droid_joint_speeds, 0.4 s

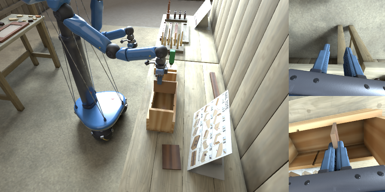R joints 0 50 56 0 -106 -10, 699 -213 206, 1 0 -100, -17 98 -1, 7. L joints 7 -20 130 0 -102 -6, 327 243 78, 13 1 -99, 0 100 1, 33. Torso joints 677. Base. Camera 924 -1138 993, -24 68 -69, 94 33 -1

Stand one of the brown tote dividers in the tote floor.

[0.00, -0.01, -0.04, 0.00, 0.04, -0.02, 1.00, 0.00, 0.00, 0.00, 0.00, 0.00, 0.00, 0.65, 0.000, 0.000, 0.000, 0.000]
